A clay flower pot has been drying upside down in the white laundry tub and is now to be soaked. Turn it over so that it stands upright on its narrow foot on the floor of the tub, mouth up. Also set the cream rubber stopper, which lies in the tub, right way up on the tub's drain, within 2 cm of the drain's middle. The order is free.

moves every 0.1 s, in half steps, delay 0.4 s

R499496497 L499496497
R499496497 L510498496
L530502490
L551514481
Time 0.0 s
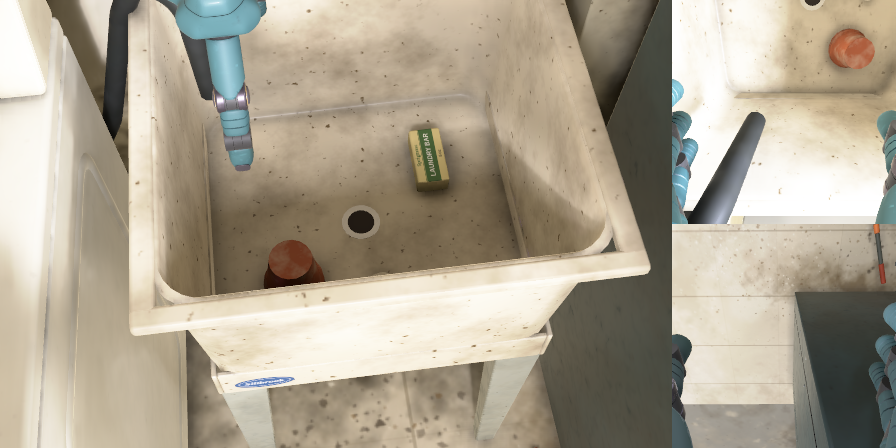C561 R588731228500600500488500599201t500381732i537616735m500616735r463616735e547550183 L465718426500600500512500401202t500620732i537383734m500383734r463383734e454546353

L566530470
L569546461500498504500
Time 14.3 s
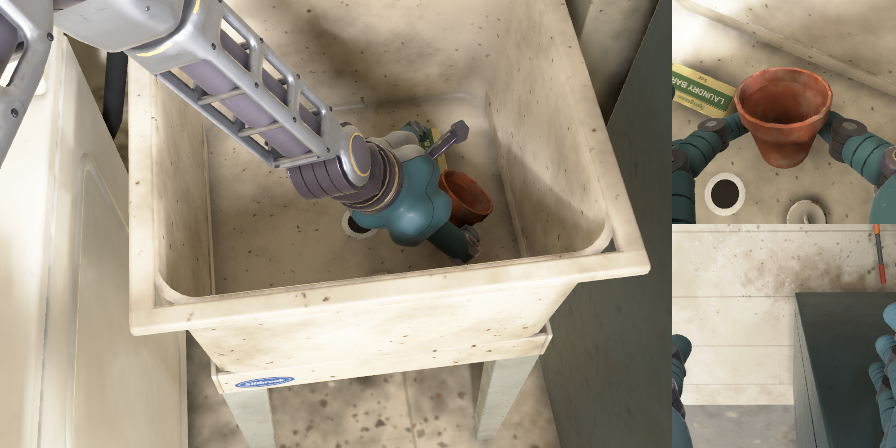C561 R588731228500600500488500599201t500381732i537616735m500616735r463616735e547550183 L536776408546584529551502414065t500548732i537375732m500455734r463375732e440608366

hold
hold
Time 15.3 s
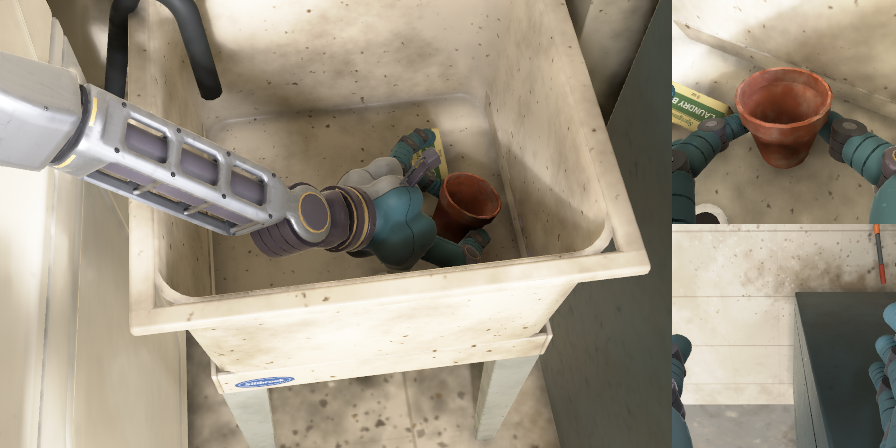C561 R588731228500600500488500599201t500381732i537616735m500616735r463616735e547550183 L540780409564566539552500415065t500548732i537375732m500455734r463375732e412639359

L498506499
L499506497
L497502497495500507500
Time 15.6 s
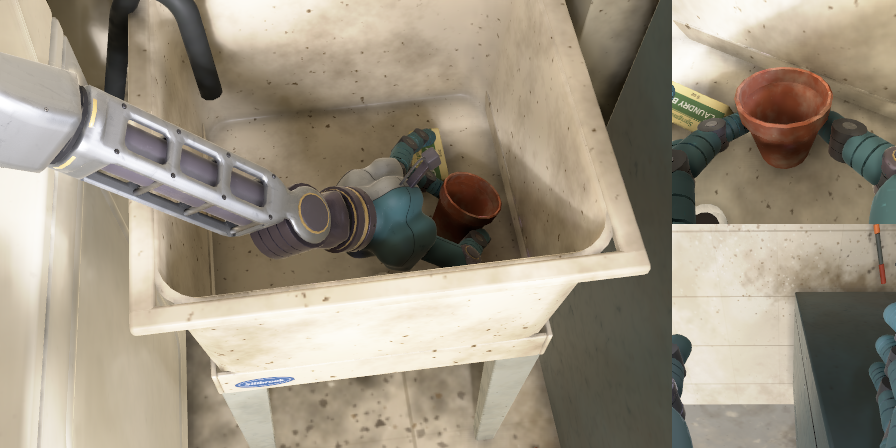C561 R588731228500600500488500599201t500381732i537616735m500616735r463616735e547550183 L540780409564566539552500415065t500548732i537375732m500455734r463375732e412639358

L494502493490500515500
L496502494486500524500
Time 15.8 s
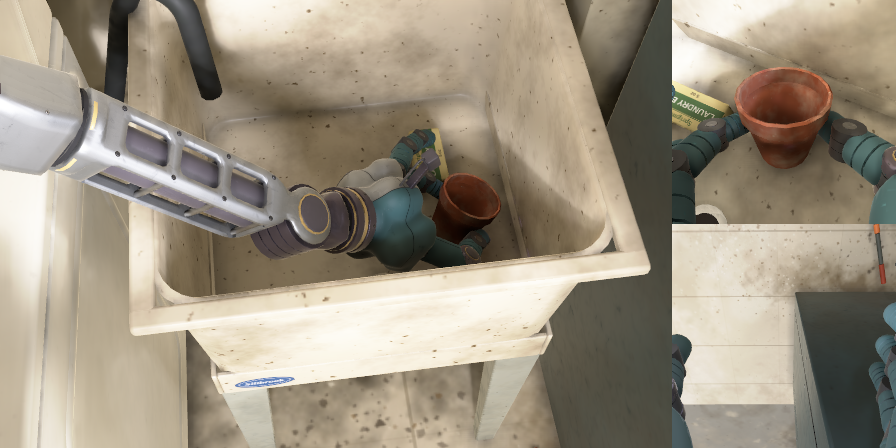C561 R588731228500600500488500599201t500381732i537616735m500616735r463616735e547550183 L540781409564566539552500415065t500548732i537375732m500455734r463375732e412639358

L496504494482502529500
L499502497481500531500
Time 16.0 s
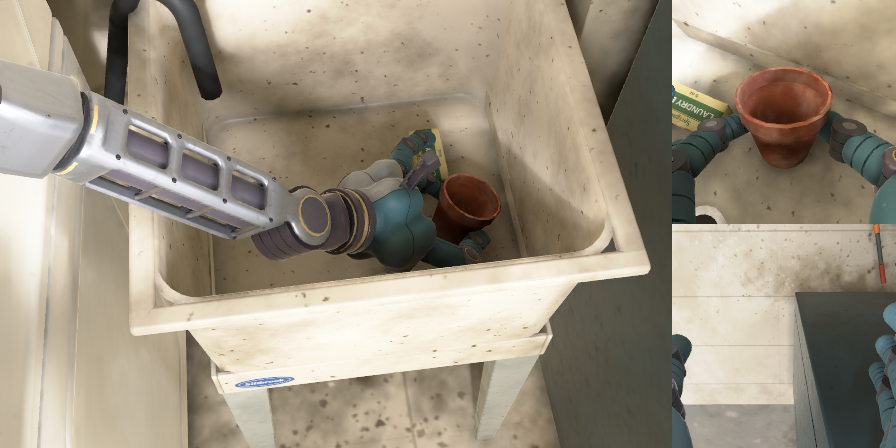C561 R588731228500600500488500599201t500381732i537616735m500616735r463616735e547550183 L540782409564566539552500415065t500548731i537375732m500455734r463375732e412641358

L498502499481500531500
L498500499483500532500
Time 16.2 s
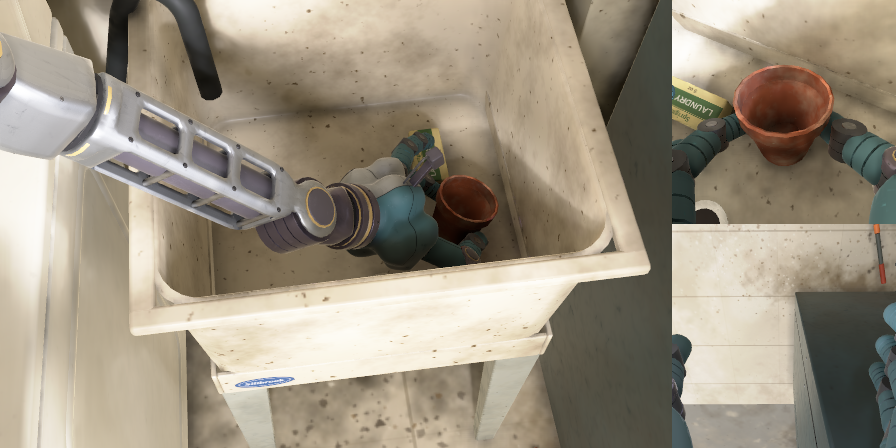C561 R588731228500600500488500599201t500381732i537616735m500616735r463616735e547550183 L539782409561570537552500415064t500548731i537375732m500455734r463375732e417636360

L497498501485500533500
L499496502485500531500
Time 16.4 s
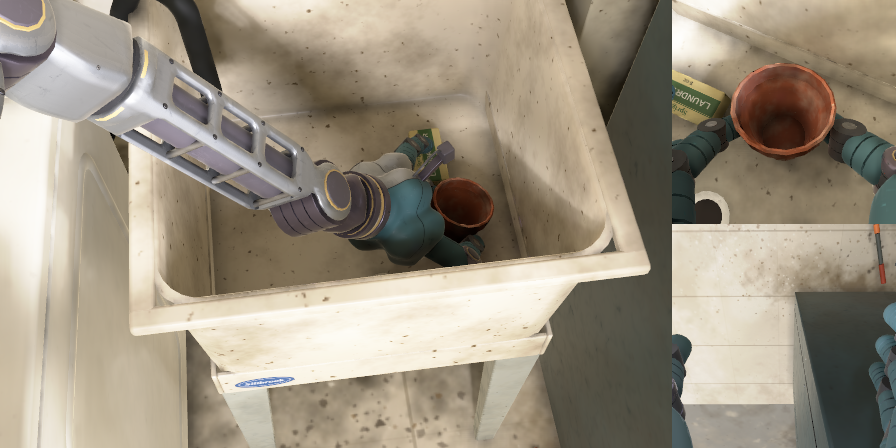C561 R588731228500600500488500599201t500381732i537616735m500616735r463616735e547550184 L538783408556576533552499414064t500547731i537375732m500455734r463375732e428626364

L499496504487500527500
L497496503490500524500
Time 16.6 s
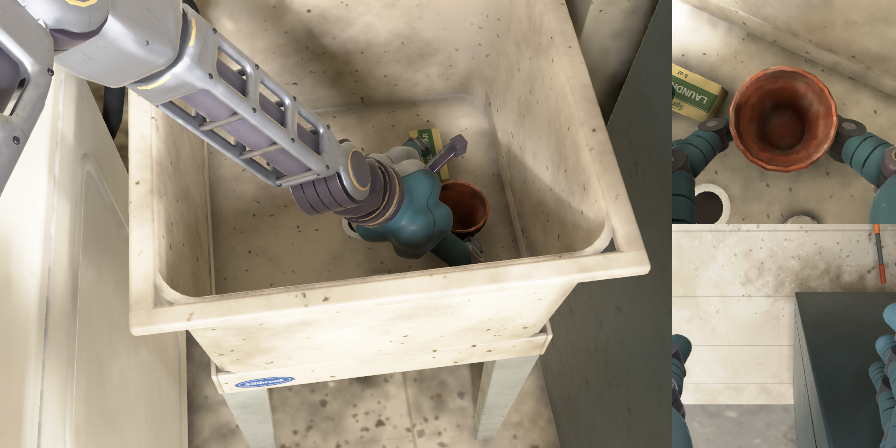C561 R588731228500600500488500599201t500381732i537616735m500616735r463616735e547550184 L538784407549583528552498415063t500547731i537375732m500455734r463375732e441616365

L497496501492500520500
R498496499 L500496500496498516500
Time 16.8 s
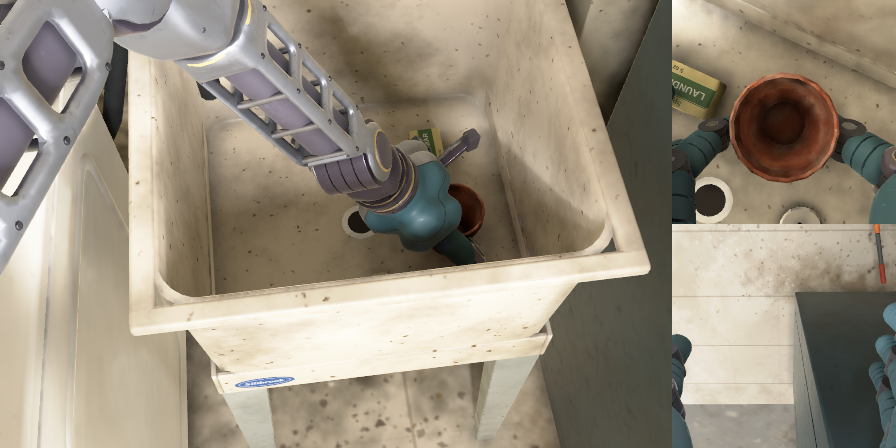C561 R588731228500600500488500599201t500381732i537616735m500616735r463616735e547550184 L538785407541588523552498414063t500547731i537375732m500456734r463375732e455609364

hold
hold
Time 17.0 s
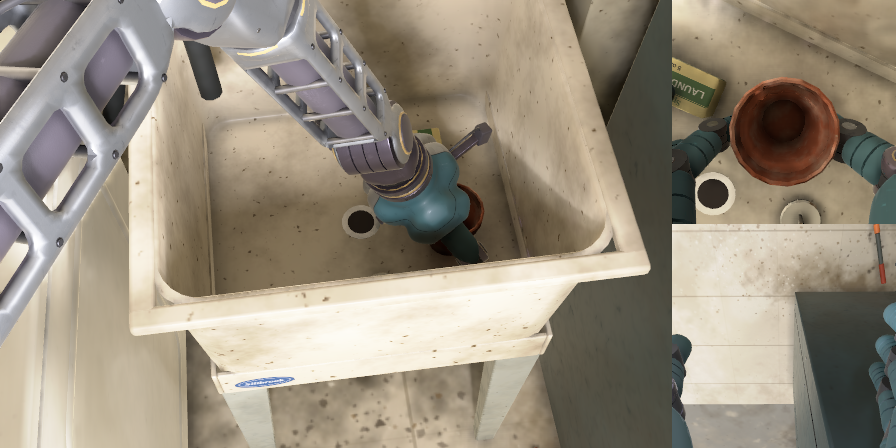C561 R588731228500600500488500599201t500381732i537616735m500616735r463616735e547550184 L537785407534592518552498414063t500547731i537375732m500456734r463375732e468605361

hold
Lt500495499m500508498
